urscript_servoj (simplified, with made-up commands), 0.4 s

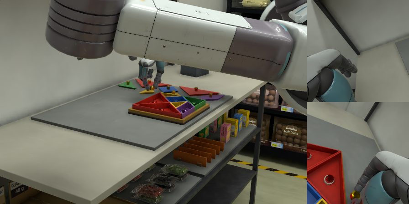R joints -20 81 44 96 109 -60 -47, 569 -638 86, 0 -1 -100, 78 63 0, 6, tips 21 39 153, 24 76 155, 9 55 88. L joints 128 27 -79 122 70 -101 91, 597 -63 325, -1 0 -100, -100 0 1, 119, tips 22 14 152, 30 -130 154, 6 -130 154. Torso joints 444. Camera 280 1070 549, 15 -94 -30, -99 -17 2
right: servoj([-0.3546, 1.4113, 0.7711, 1.6796, 1.9014, -1.0421, -0.8132])
right: rq_move(242)
right: set_thumb([0.021, 0.039, 0.153])
right: set_index([0.024, 0.076, 0.155])
right: set_middle([0.009, 0.055, 0.088])
left: servoj([2.2312, 0.4673, -1.3847, 2.1297, 1.2186, -1.7545, 1.5922])
left: rq_move(0)
left: set_thumb([0.022, 0.014, 0.152])
left: set_index([0.030, -0.130, 0.154])
left: set_middle([0.006, -0.130, 0.154])
set_torso([0.444])

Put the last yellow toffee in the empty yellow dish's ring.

right: servoj([-0.3556, 1.2502, 0.8725, 1.9023, 1.8260, -1.1944, -0.8169])
right: rq_move(247)
right: set_thumb([0.022, 0.040, 0.152])
right: set_index([0.024, 0.075, 0.154])
right: set_middle([0.009, 0.054, 0.088])
